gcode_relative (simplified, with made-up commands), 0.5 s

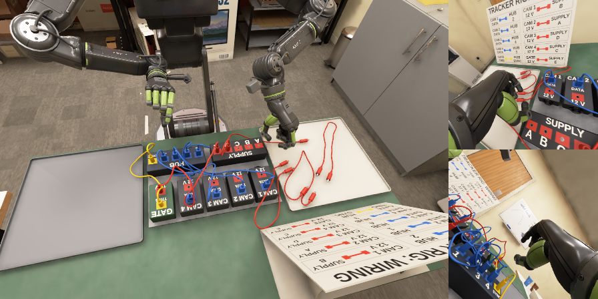R 496 -85 173, 85 -14 -51, 53 29 80, 19, tips 15 23 124, 15 70 125, 6 44 75, -10 40 66, -22 39 59. L 588 222 112, 24 -22 -95, -77 -64 -5, 13, tips 17 -27 107, 17 -67 108, 7 -43 74, -10 -40 65, -21 -39 59. Base. Camera 918 -28 625, -54 16 -82, 21 98 5

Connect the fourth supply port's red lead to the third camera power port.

T1 G91 G1 X-0.1 Y0.3 Z0.1 A0.0 B0.0 C0.0 S18.9
T2 G91 G1 X2.3 Y61.2 Z-13.1 A11.3 B9.5 C-11.2 S13.2
